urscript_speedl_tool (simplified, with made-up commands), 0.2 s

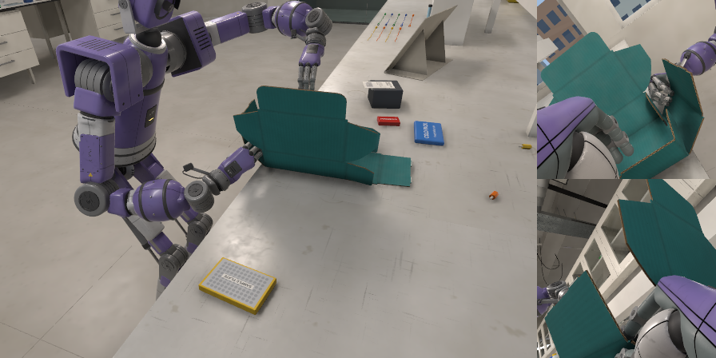R -62 521 973, 37 5 93, 72 -65 -25, 0, tips 14 39 124, 21 49 124, 4 52 126, -12 52 119. L 108 416 1152, -4 99 -17, 26 17 95, 40, tips 15 -19 124, 21 -74 125, 4 -74 125, -12 -75 122. Base. Camera 1479, -1 55 83, 100 2 0

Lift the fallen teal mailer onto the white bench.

right: speedl(in_tool([0.000, 0.000, 0.000, 0.00, 0.00, 0.00]), a=5)
right: rq_move(255)
right: set_thumb([0.000, 0.000, 0.000])
right: set_index([0.000, 0.000, 0.000])
right: set_middle([0.000, 0.000, 0.000])
right: set_ring([0.000, 0.000, 0.000])
left: speedl(in_tool([0.000, 0.000, 0.000, 0.00, 0.00, 0.00]), a=5)
left: rq_move(151)
left: set_thumb([0.000, 0.000, 0.000])
left: set_index([0.000, 0.000, 0.000])
left: set_middle([0.000, 0.000, 0.000])
left: set_ring([0.000, 0.000, 0.000])
set_base([0.000, 0.000, 0.00])
